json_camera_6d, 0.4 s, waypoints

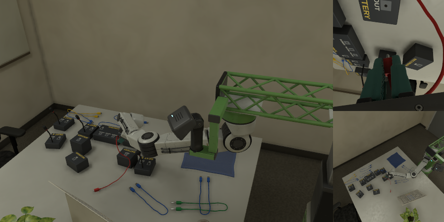R -267 166 1885, -47 51 72, -25 71 -66, 14. Base. Camera 1314, -3 -86 -51
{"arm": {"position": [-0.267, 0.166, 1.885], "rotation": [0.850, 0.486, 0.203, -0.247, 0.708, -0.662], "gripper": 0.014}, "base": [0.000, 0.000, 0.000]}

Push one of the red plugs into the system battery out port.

{"arm": {"position": [-0.243, 0.224, 1.939], "rotation": [0.778, 0.626, -0.054, -0.440, 0.481, -0.759], "gripper": 0.000}, "base": [0.000, 0.000, 0.000]}
